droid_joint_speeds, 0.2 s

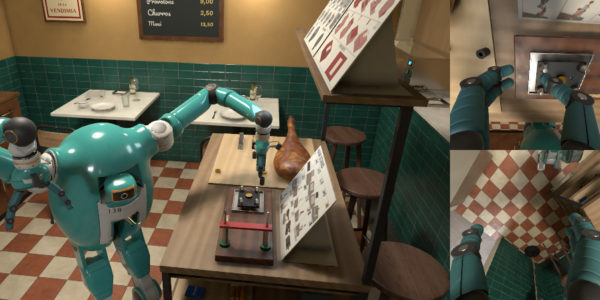R joints 16 130 23 113 137 -94 -53, 301 -321 1194, 0 0 -100, 0 100 0, 126, tips 0 -75 146, 12 74 147, -12 74 147. L joints 79 120 -77 104 -70 79 -48, 319 554 1018, 2 -1 -100, 64 -77 2, 40, tips 0 32 146, 12 -24 147, -12 -25 147. Torso joints 472. Base. Camera 1229 -524 1767, -66 62 -42, 68 73 1

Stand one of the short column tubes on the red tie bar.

[0.01, 0.00, 0.00, 0.00, 0.00, -0.01, 0.00, 0.00, 0.000, 0.000, 0.000, 0.000, 0.000, 0.000, 0.000, 0.000, 0.000, 0.22, 0.27, -0.74, -0.32, 0.03, -0.24, -0.76, 0.75, 0.000, 0.007, -0.005, 0.000, 0.011, -0.005, 0.000, 0.009, -0.005, -0.002, 0.000, 0.000, 0.00]
